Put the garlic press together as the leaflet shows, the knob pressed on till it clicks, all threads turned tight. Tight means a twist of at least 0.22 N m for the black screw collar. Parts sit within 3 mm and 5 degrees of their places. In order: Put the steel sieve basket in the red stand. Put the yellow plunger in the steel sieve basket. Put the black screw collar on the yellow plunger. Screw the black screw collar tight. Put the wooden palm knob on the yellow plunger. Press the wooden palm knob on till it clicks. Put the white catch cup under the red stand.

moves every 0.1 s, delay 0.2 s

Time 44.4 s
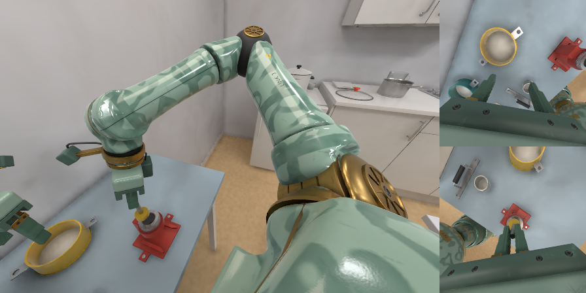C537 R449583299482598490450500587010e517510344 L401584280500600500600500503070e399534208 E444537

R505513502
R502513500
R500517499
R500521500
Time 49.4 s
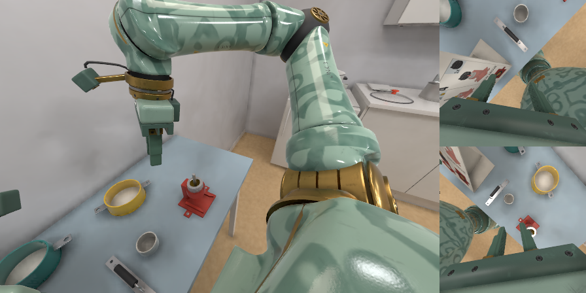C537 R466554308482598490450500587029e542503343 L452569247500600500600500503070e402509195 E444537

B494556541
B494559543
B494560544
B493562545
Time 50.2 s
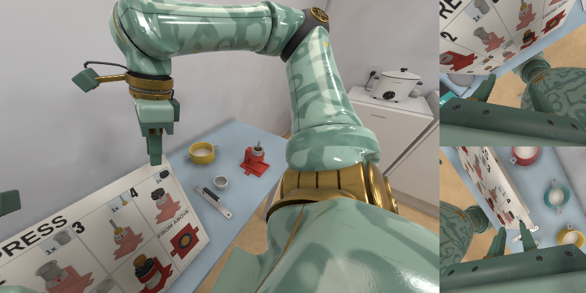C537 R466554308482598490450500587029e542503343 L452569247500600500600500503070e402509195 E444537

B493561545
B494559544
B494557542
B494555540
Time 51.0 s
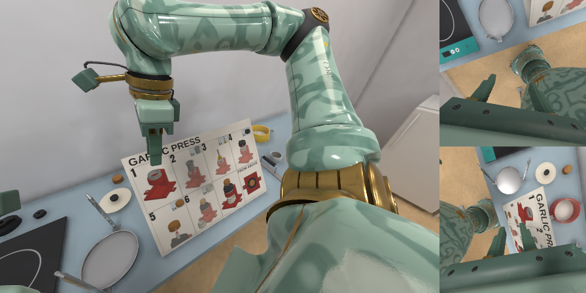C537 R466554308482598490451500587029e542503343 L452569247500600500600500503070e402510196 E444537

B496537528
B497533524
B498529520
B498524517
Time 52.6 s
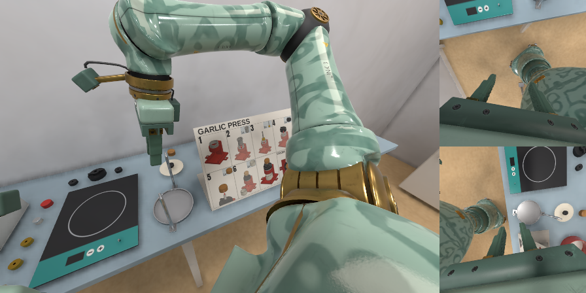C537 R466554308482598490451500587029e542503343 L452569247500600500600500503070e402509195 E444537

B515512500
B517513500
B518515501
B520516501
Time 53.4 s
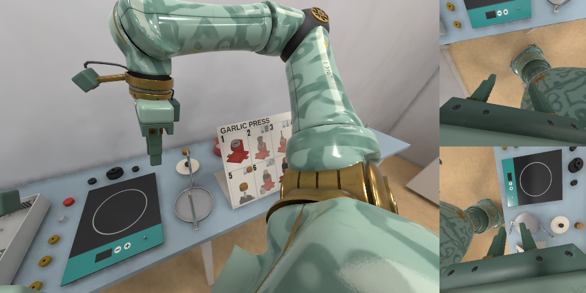C537 R466554308482598490451500587029e542503343 L452569247500600500600500503070e402509195 E444537

B525521500
B526522500
B527522501
B528522501
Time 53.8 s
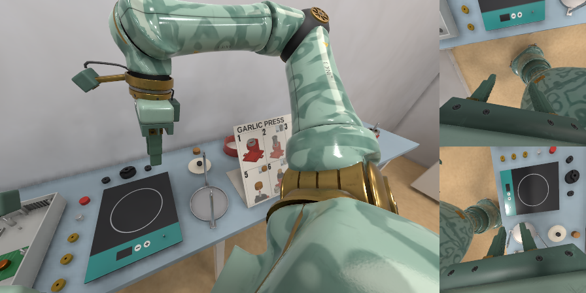C537 R466554308482598490451500587029e542503343 L452569247500600500600500503070e402509195 E444537

B528523500
B529524500
B529524500
B529524500
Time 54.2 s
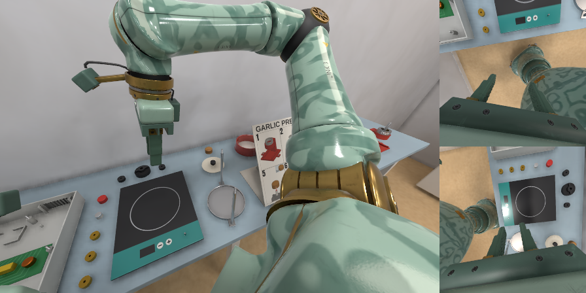C537 R466554308482598490451500587029e542503343 L452569247500600500600500503070e402509195 E444537

B529523501
B529523501
B529524500
B529524500
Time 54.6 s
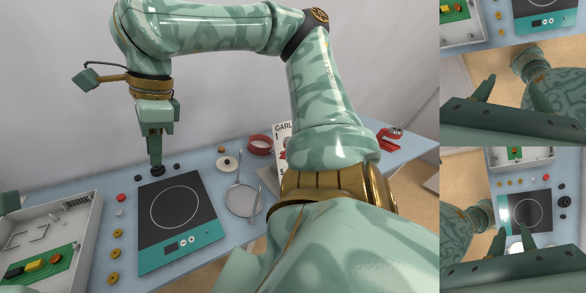C537 R466554308482598490451500587029e542503343 L452569247500600500600500503070e402509195 E444537

B529523500
B528523500
B527522500
B526521501
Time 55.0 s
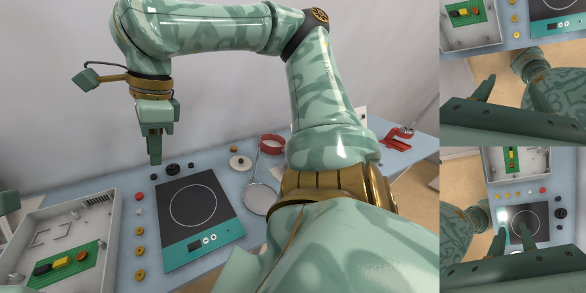C537 R466554308482598490451500587029e542503343 L452569247500600500600500503070e402509195 E444537

B526521501
B525521500
B524520500
B523518500
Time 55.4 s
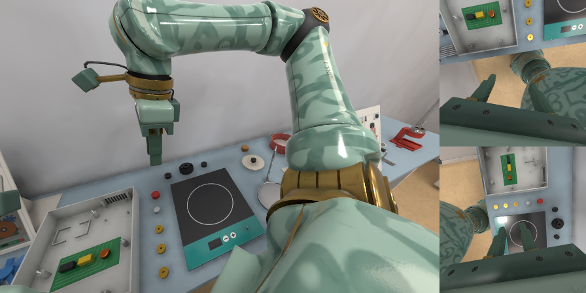C537 R466554308482598490451500587029e542503343 L452569247500600500600500503070e402509195 E444537

B521517500
B520516500
B519515500
B517514501
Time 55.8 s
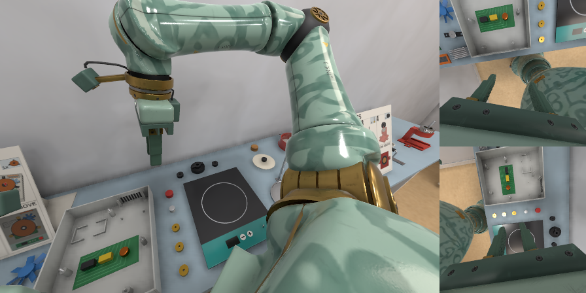C537 R466554308482598490451500587029e542503343 L452569247500600500600500503070e402509195 E444537

B516513501
B514512500
B512510500
B511509500
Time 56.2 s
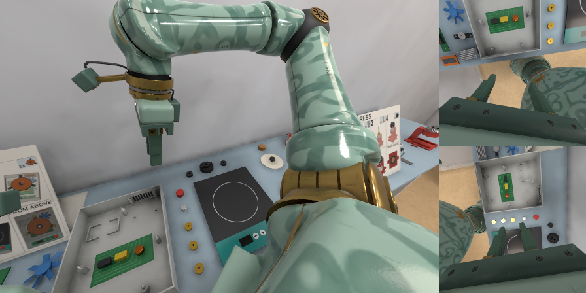C537 R466554308482598490451500587029e543503343 L452569247500600500600500503070e403509195 E444537

B509508500
B507506500
B506504500
B504503500
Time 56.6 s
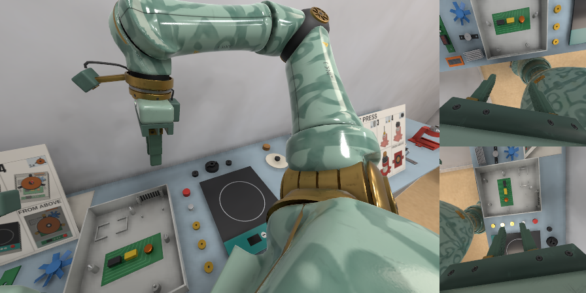C537 R466554308482598490451500587029e543503343 L452569247500600500600500503070e402509195 E444537

hold
hold
hold
hold
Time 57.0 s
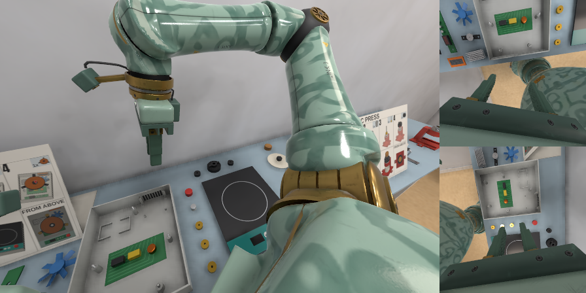C537 R466554308482598490451500587029e542503343 L452569247500600500600500503070e402510195 E444537

hold
hold
hold
R505508510500508499540
R509518522501518499540
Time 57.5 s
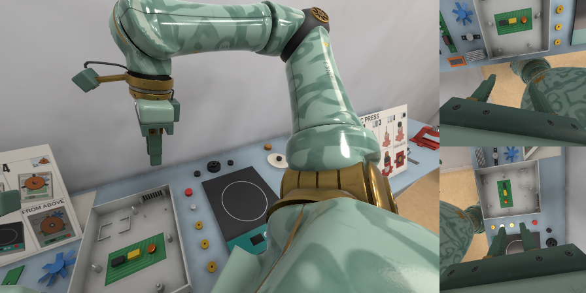C537 R466554308482598490451500587029e542503343 L452569247500600500600500503070e402509195 E444537

R513526532501528498540
R515530538501535497517e518517506
R516532541500538496500e517519506
R517533541500539496500e516518505
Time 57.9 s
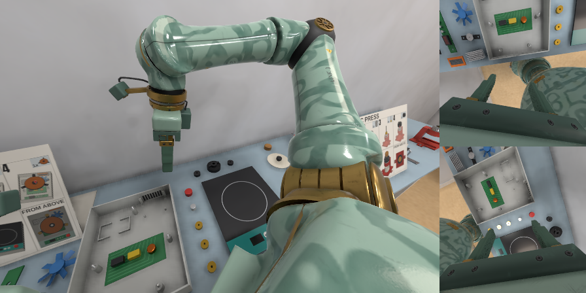C537 R472567323483599499495500600085e549509345 L452569247500600500600500503070e402510195 E444537

R518533541500539496500e514518504
R518532540500539497500e512517503
R517532540499539497500e510516503
R517532540498539497500e507516503
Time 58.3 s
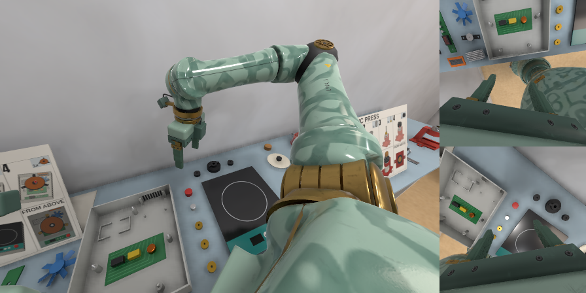C537 R479581341490599505552501585085e556517347 L452569247500600500600500503070e402510195 E444537

R518533539498539497500
R517533539498539498500
R517533539498539498500
R517532539498539499500
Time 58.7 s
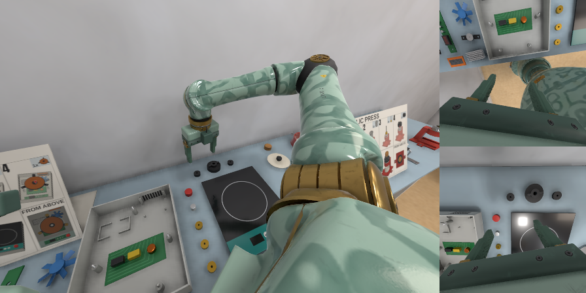C537 R486594356496600505588501548085e558523348 L452569247500600500600500503070e402509195 E444537

R516532538497539500500e498510503
R515532535497537500500e493509504
R511532526498529500500e491507504
R506529515499521500500e491508504
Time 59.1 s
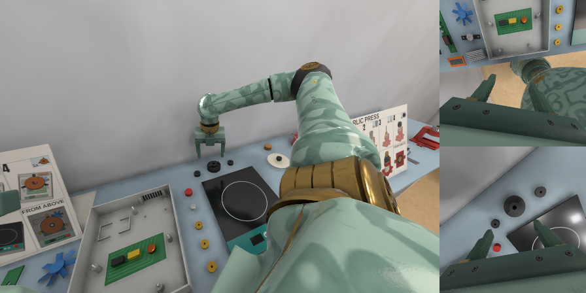C537 R493611373500600500599500486085e556527349 L452569247500600500600500503070e402509195 E444537

R502521506500511500500e492505503
R500512502
R500505501
hold
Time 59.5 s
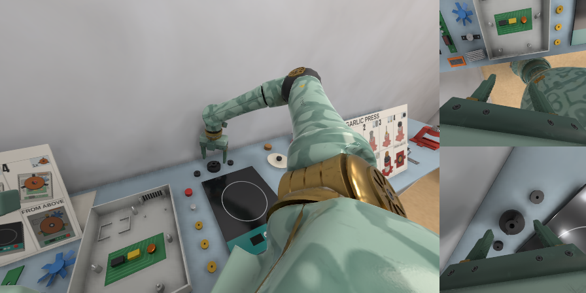C537 R494619376501600500596499472085e552529351 L452569247500600500600500503070e402509195 E444537

hold
hold
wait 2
R499510498
R498521497
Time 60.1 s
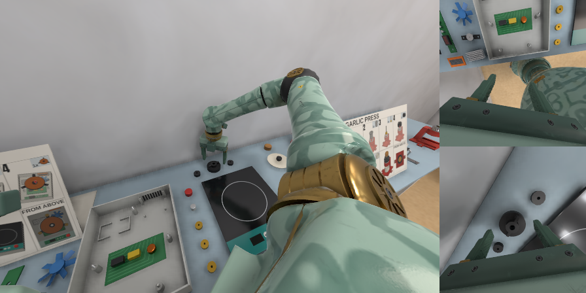C537 R494619376500600500596500472085e552529351 L452569247500600500600500503070e402509195 E444537

R499522498
R500518500
R500510500
hold
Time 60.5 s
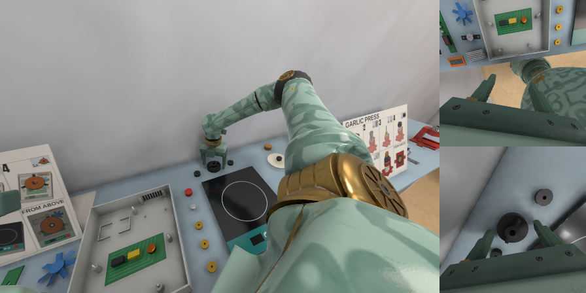C537 R494629376501600500596499472085e548531352 L452569247500600500600500503070e402509195 E444537

hold
R501499500500500501473
hold
hold
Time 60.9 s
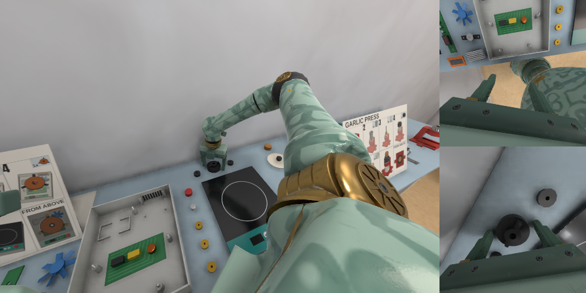C537 R494629376500600500596500472067e548532352 L452569247500600500600500503070e402509195 E444537

hold
R500497499
R500487499500500500493
R500476497500500500504
R497468489
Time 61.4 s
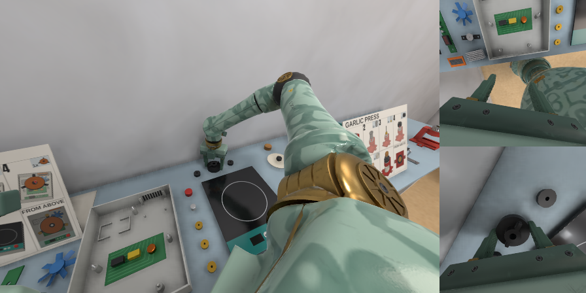C537 R494628376500600500596500472064e549531352 L452569247500600500600500503070e402509195 E444537

R495464479500501499500e513489495
R492464471e511489495
R491465466
R490464464
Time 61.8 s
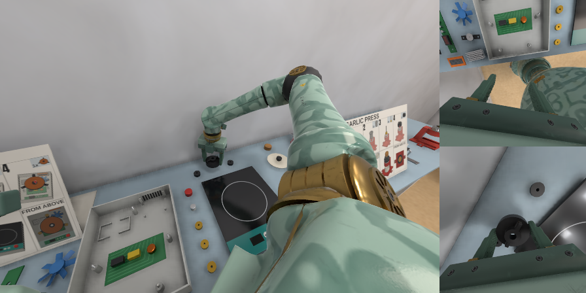C537 R491612368499600501596501472064e555526350 L452569247500600500600500503070e402509195 E444537

R490464464
R490465464
R490465464e495478494
R490464463e493476493
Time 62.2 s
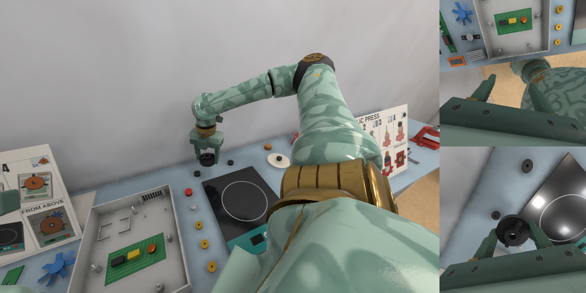C537 R487596352499600501596501472064e556518347 L452569247500600500600500503070e402509195 E444537

R490464463e490471490
R490464463e489470488
R490465464e489472487
R491470469
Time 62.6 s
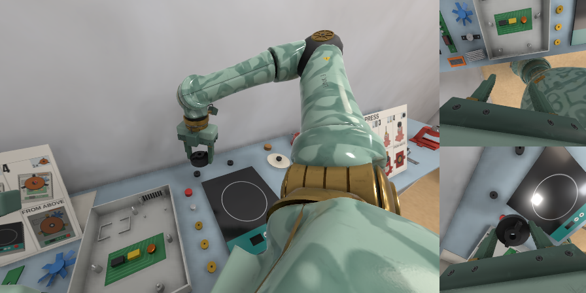C537 R483582339500600501596501472064e552506343 L452569247500600500600500503070e402510195 E444537

R493477475
R495484483
R497491490
R499496496
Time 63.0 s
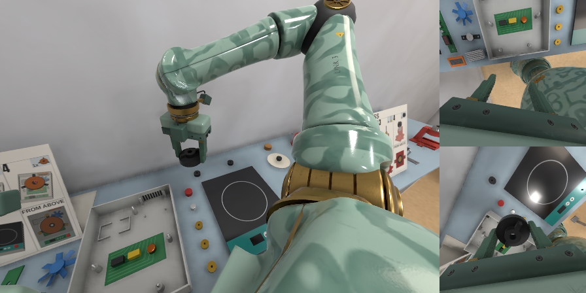C537 R480570326500600501596500472064e549497338 L452569247500600500600500503070e402509195 E444537

hold
hold
hold
R500499499 B499499499
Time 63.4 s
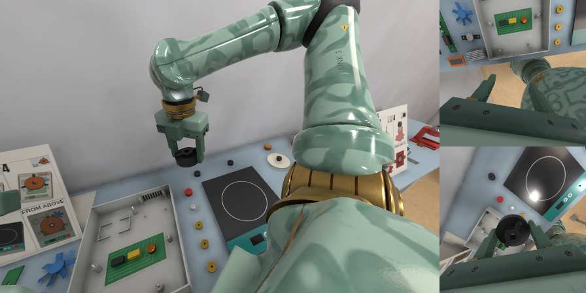C537 R479569325500600500596500472064e548496337 L452569247500600500600500503070e402509195 E444537

B498497496
B495493493
B492489489
B489486485
B486482481
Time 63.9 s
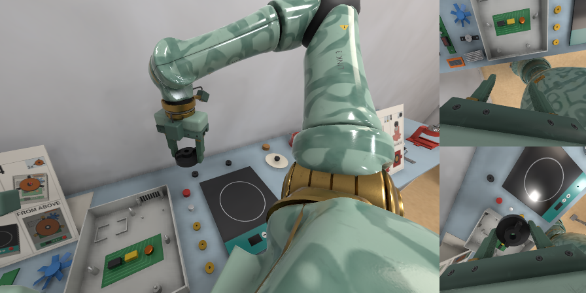C537 R479569325500600500596500472064e549496337 L452569247500600500600500503070e402509195 E444537

B483478478
R502500500 B481476474
B479473471
B477470469
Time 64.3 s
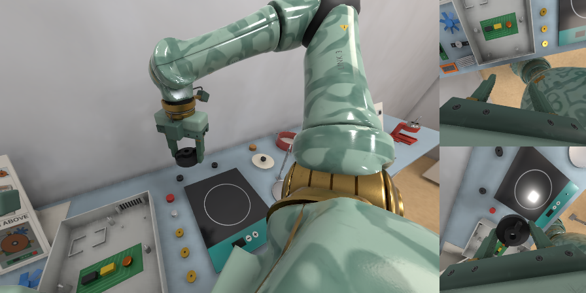C537 R479569325500600500596500472064e548496337 L452569247500600500600500503070e402509195 E444537

B474468466
B473467464
B472465462
B470463461
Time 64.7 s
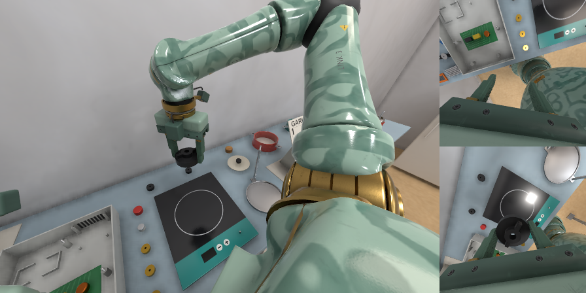C537 R479569325500600500596500472064e553496338 L452569247500600500600500503070e404509198 E444537

B469462460
B469462459
B469462459
B469461459
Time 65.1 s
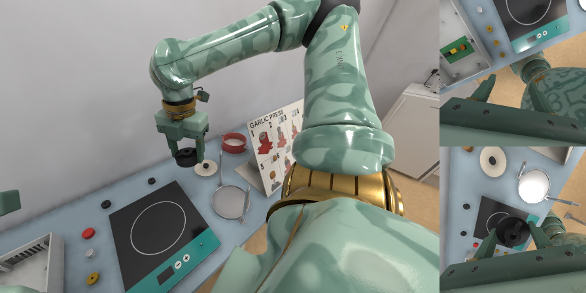C537 R479569325500600500596500472064e553496338 L452569247500600500600500503070e404509198 E444537

B469462459
B470463460
B471464461
B472465463
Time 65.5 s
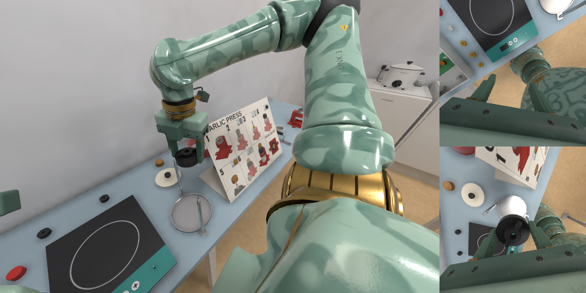C537 R479569325500600500596500472064e548496337 L452569247500600500600500503070e402509195 E444537

B474467465
B476470467
B478472470
B480474473
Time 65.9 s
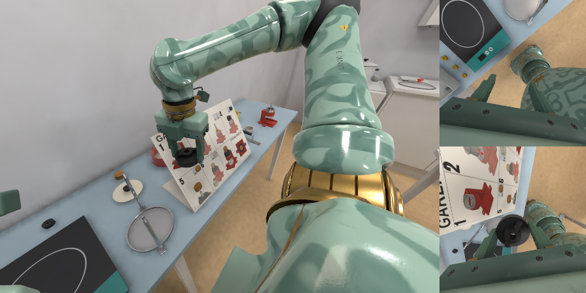C537 R479569325500600500596500472064e548496337 L452569247500600500600500503070e402509195 E444537

B482477476
B484480480
B487484483
B491488486
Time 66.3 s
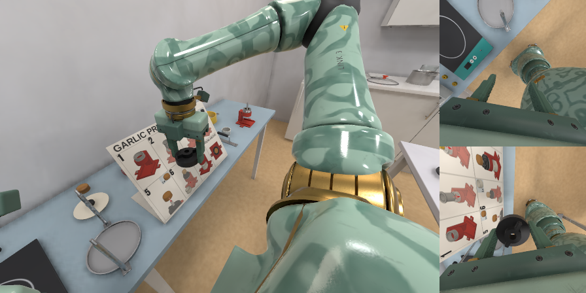C537 R479569325500600500596500472064e548496337 L452569247500600500600500503070e402509195 E444537

B493491491
B496494495
hold
B502496499
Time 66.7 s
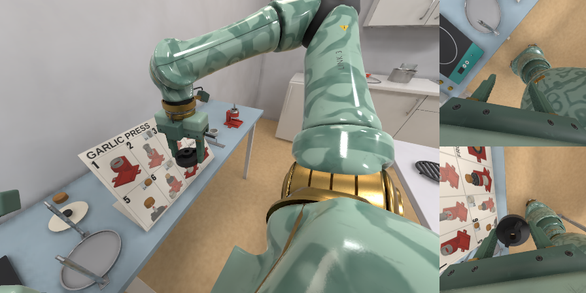C537 R479569325500600500596500472064e549496337 L452569247500600500600500503070e402509195 E444537

B505491498
B509486496
B512480495
B514475494
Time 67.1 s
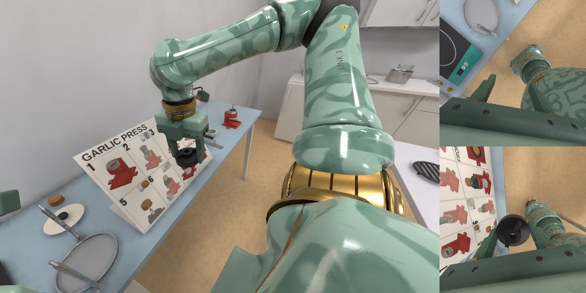C537 R479569325500600501596500472064e549496339 L452569247500600500600500503070e402509197 E444537

B517470492
B520465491
B521461491
B523458489
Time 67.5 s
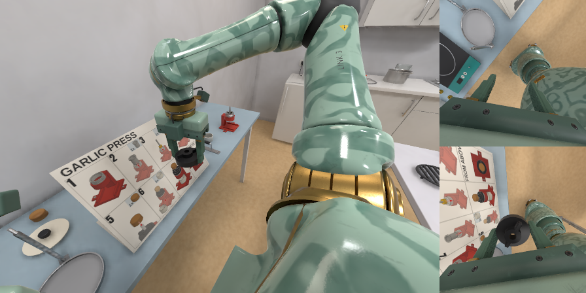C537 R479569325500600500596500472064e548496338 L452569247500600500600500503070e402509196 E444537

B525455488
B527453488
B527451488
B528450488
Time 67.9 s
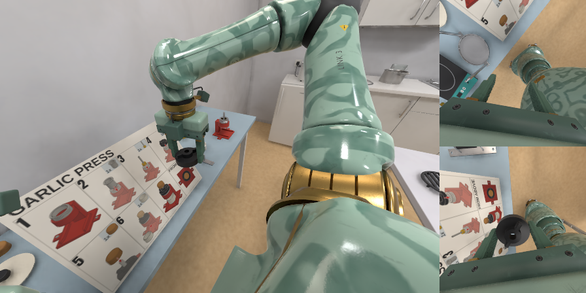C537 R479569325500600500596500472064e548496337 L452569247500600500600500503070e402509195 E444537

B528450488
B527450487
B527452488
B526454489
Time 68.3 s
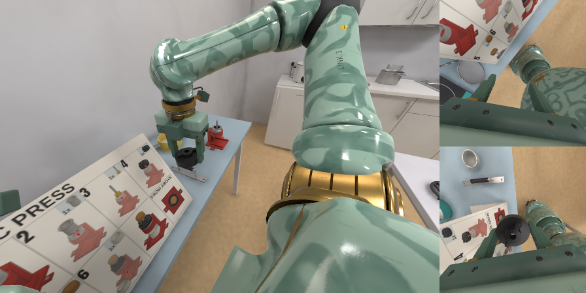C537 R479569325500600500596500472064e549496340 L452569247500600500600500503070e402509199 E444537

B524456489
B523459489
B521462490
B518467492
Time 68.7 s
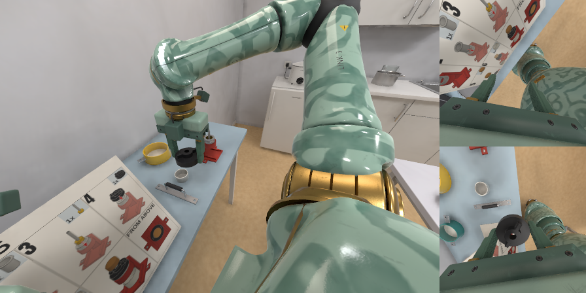C537 R479569325500600500596500472064e548496337 L452569247500600500600500503070e402509195 E444537

B516472493
B514476494
B510481495
B507487497
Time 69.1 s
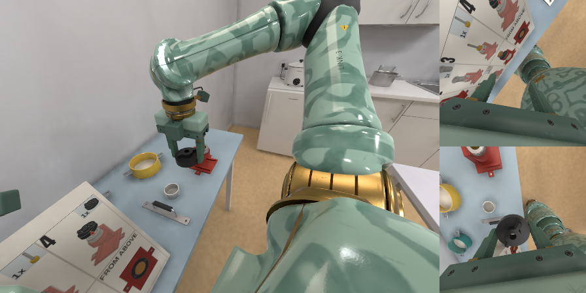C537 R479569325500600500596500472064e549496338 L452569247500600500600500503070e402509197 E444537

B504493498
hold
hold
hold
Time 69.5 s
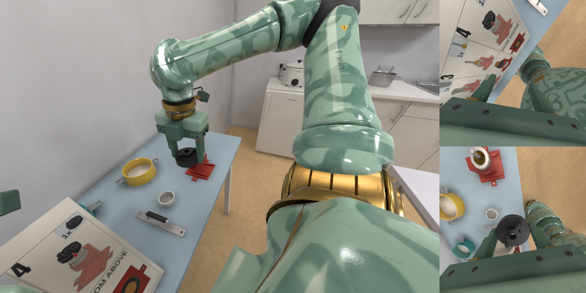C537 R479569325500600500596500472064e548496337 L452569247500600500600500503070e402509195 E444537

hold
E501500
E514501
E541503
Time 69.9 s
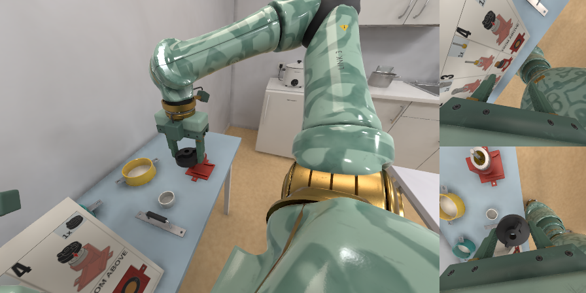C537 R479569325500600500596500471064e548496337 L452569247500600500600500503070e402509195 E444537

E575505
E606507
E628509
E639510
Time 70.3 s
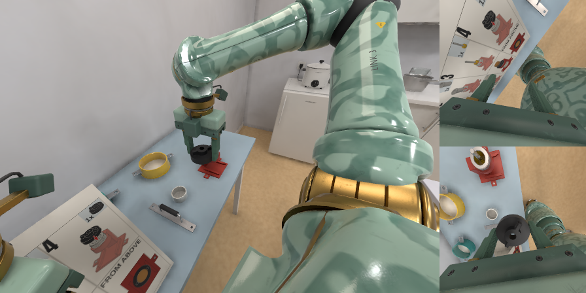C538 R500569327500600500588500453064e570495326 L457569257500600500598500483070e398509216 E456538

E635510
E618508
E589506
E554504
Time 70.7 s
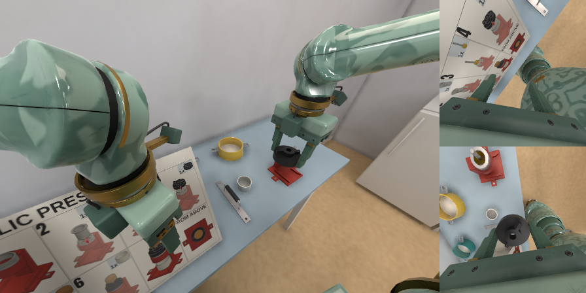C540 R556568312500600500547500412064e614494271 L481568277500600500572500431070e410508276 E489540

hold
hold
hold
hold
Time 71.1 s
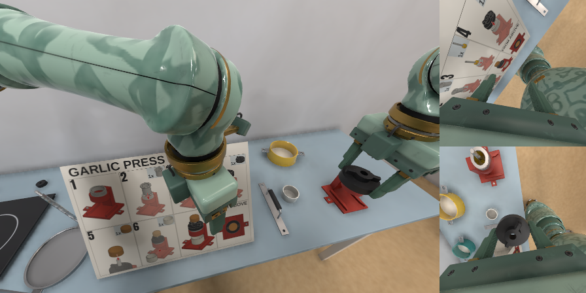C541 R575567296500600500524500403064e621494243 L494567280500600500553500415070e424508297 E503541

hold
hold
R507502505500489500500
R513505512500476500500
R516507515500467500500
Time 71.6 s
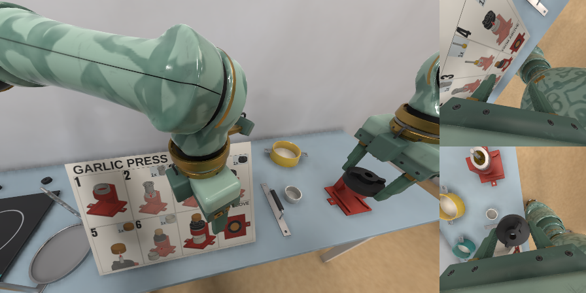C541 R577568297500600500530500405064e622495243 L495567280500600500553500415070e425508297 E504541

R517507515501462500500e512523507
R517506514501461500500e512524506
R517506514500460499500e509521507
R517507515500460499500
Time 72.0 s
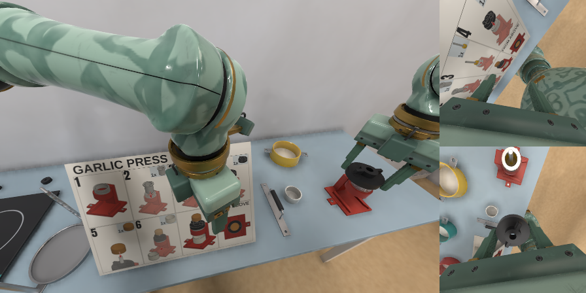C541 R584571303499600500576501435064e627505246 L495567280500600500553500415070e425508297 E504541

R517507516501460500500
R517507515501460500500
R517506514501460499500
R516506515501460499500e503515507
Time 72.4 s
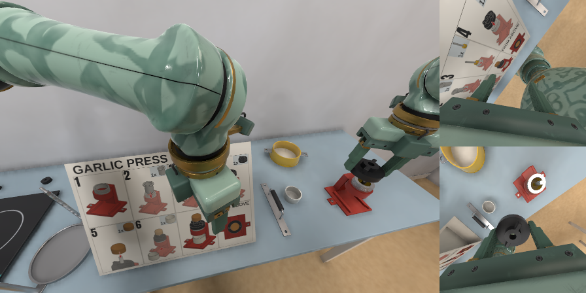C541 R593575311500600500600500499064e629512249 L495567280500600500553500415070e425508297 E504541

R516507515500460500500e503517508
R517507515500460500500
R517507515501460499500
R516507514501460499500
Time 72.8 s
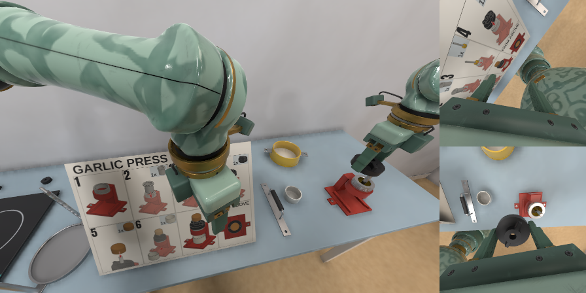C541 R599577317499600499586501550064e630518252 L495567280500600500553500415070e425508297 E504541

R515509513501460500500
R512514511501464500500
R508518507501470499500
R503516503501482499500e499503504
